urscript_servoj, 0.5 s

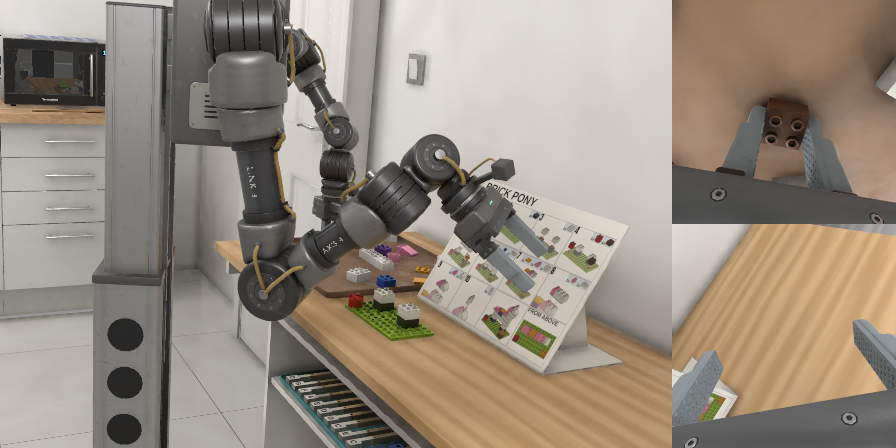R joints 6 -2 22 135 -43 -88 50, 502 -346 252, 75 -22 -63, -42 -89 -19, 110. L joints 67 77 -122 103 -37 -16 -34, 283 535 22, -1 0 -100, 59 -81 0, 31. Torso joints 846. Base. Camera 112 -1443 566, 9 97 -24, 99 -7 7
servoj([0.1034, -0.0436, 0.3842, 2.3608, -0.7420, -1.5438, 0.8708]) # right
rq_move(0) # right
servoj([1.1627, 1.3364, -2.1208, 1.7986, -0.6539, -0.2763, -0.5876]) # left
rq_move(183) # left
set_torso([0.846])
set_base([0.000, 0.000, 0.0000])

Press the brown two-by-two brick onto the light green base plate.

servoj([0.1019, -0.0463, 0.3867, 2.3626, -0.7360, -1.5424, 0.8625]) # right
servoj([1.2041, 1.3753, -2.0990, 1.8519, -0.7193, -0.2874, -0.5750]) # left
rq_move(255) # left
set_base([0.000, 0.000, -0.0001])
